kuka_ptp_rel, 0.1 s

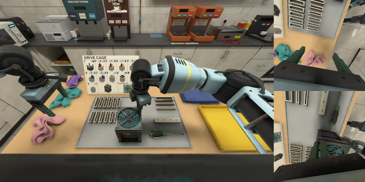R joints 95 17 -84 104 -95 95 153, 392 -13 188, 0 0 -100, -91 -40 -1, 8. L joints 136 70 -121 122 -80 86 -42, 366 347 245, 0 1 -100, -100 1 0, 93. Torso joints 501. Base. Head 0 46. Camera 115 0 587, 69 0 -72, 0 -100 0

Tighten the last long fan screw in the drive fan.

R: PTP_REL {A1 -0.06, A2 -0.02, A3 0.06, A4 -0.04, A5 -0.06, A6 0.05, A7 2.08}
R: GRIP(0.0)
